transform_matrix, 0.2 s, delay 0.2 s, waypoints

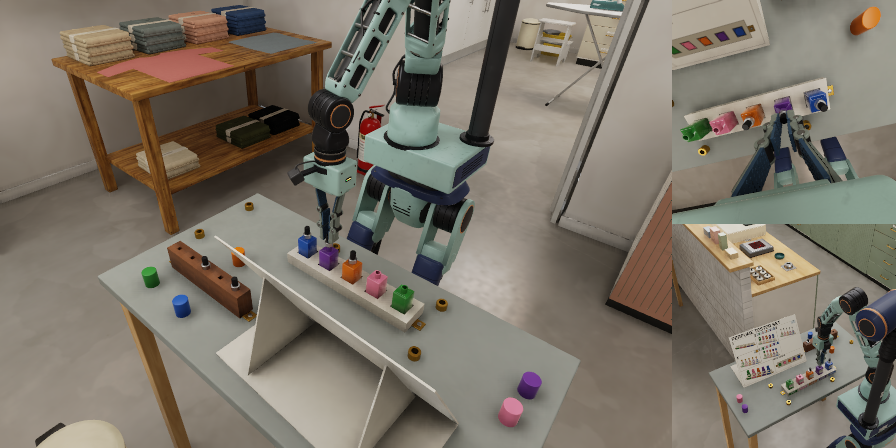R 400 32 122, 0 1 -100, 1 -100 -1, 11. Base. Camera 994 540 701, -63 -52 -58, -65 76 2
matrix: 1.000 0.015 0.001 0.400 0.015 -1.000 0.005 0.032 0.001 -0.005 -1.000 0.122; gripper: 0.011
base: 0.000 0.000 0.000

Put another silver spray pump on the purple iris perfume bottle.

matrix: 1.000 0.015 0.005 0.401 0.015 -1.000 0.007 0.033 0.005 -0.007 -1.000 0.112; gripper: 0.000
base: -0.001 0.000 0.000
